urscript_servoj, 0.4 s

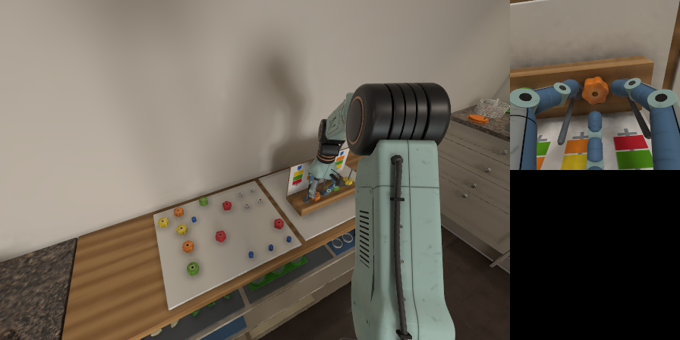R joints 34 33 91 4 53 -89, 448 -299 90, -1 0 -100, 60 80 0, 43, tips 0 -30 147, 25 15 147, -25 15 147. Torso joints 308. Base. Head -27 39. Camera 46 171 662, 69 -35 -63, -45 -89 0
servoj([0.5856, 0.5675, 1.5844, 0.0624, 0.9229, -1.5517])
rq_move(178)
set_thumb([0.000, -0.030, 0.147])
set_index([0.025, 0.015, 0.147])
set_middle([-0.025, 0.015, 0.147])
set_torso([0.308])
set_base([0.000, 0.000, 0.0000])
set_head([-0.4715, 0.6877])

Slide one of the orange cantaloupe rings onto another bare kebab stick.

servoj([0.5853, 0.5889, 1.5948, 0.0679, 0.8896, -1.5587])
set_middle([-0.026, 0.014, 0.146])
